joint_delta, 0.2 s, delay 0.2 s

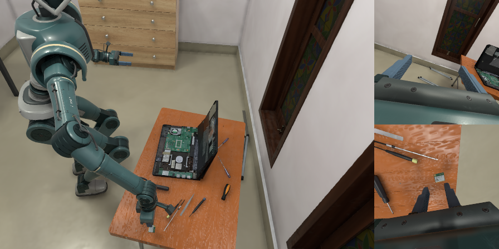R joints 25 85 -74 69 -74 43 -3, 259 -639 71, 1 0 -100, -35 -94 0, 36. L joints -44 30 14 109 -14 22 -132, 356 358 191, 97 -25 -8, -24 -97 8, 110. Torso joints 259. Base. Camera 211 -1097 1069, 25 66 -71, 95 -31 5

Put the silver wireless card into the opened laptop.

R500501500501499499501500 B492485506
